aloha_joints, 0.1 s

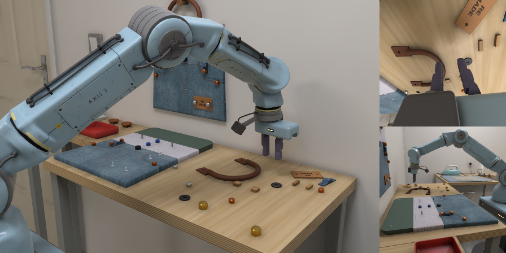R joints 30 49 20 69 -36 71 -22, 670 -221 63, 8 -1 -100, -14 -99 0, 27. Torso joints 461. Camera -172 -667 393, 74 62 -27, 64 -77 -1
[0.531, 0.862, 0.351, 1.196, -0.631, 1.238, -0.376, 0.37, 0.461]

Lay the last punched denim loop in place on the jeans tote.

[0.567, 0.937, 0.333, 1.035, -0.643, 1.321, -0.482, 0.37, 0.461]
